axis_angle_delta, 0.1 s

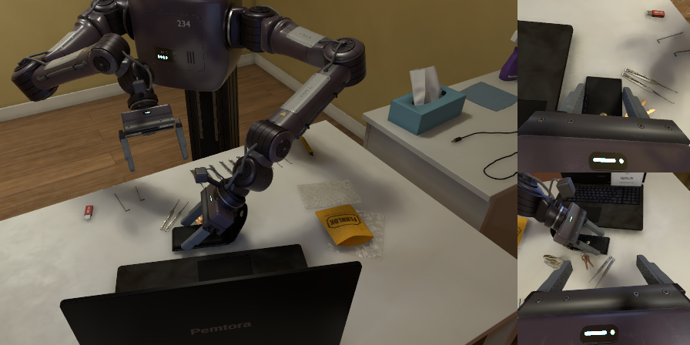R 502 107 143, 61 47 -64, 61 -79 0, 110. L 591 201 23, 29 -65 -71, -91 -41 0, 64. Camera 1241 543 725, -77 -21 -60, -26 96 0

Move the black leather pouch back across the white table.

right position: 0.0 0.0 0.0
left position: -0.1 0.0 1.8; rotation: 0.90 0.44 0.00 8.1; gripper: 5.6
